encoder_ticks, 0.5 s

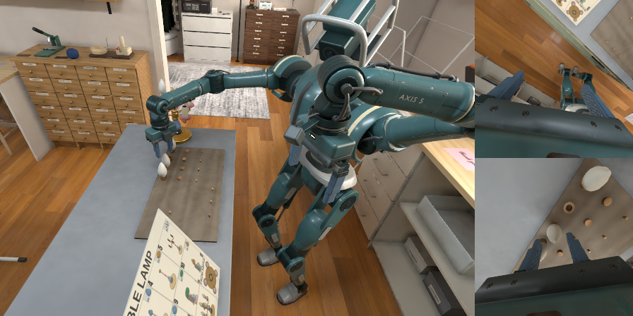R joints 78 33 -78 65 -101 91 98, 582 -243 99, 0 0 -100, -92 -39 0, 48. L joints -8 129 28 100 132 -97 26, 370 348 402, 0 0 -100, 0 -100 0, 110. Torso joints 444. Base. Camera 688 653 763, -34 -71 -62, -92 40 5
2937,2425,1159,2792,899,3079,3163,48,1954,3520,2371,3184,3545,941,2340,110,444,0,0,2048

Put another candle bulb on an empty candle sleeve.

2889,2412,1146,2763,879,3021,3149,48,1955,3520,2371,3184,3545,941,2340,110,444,0,0,2048
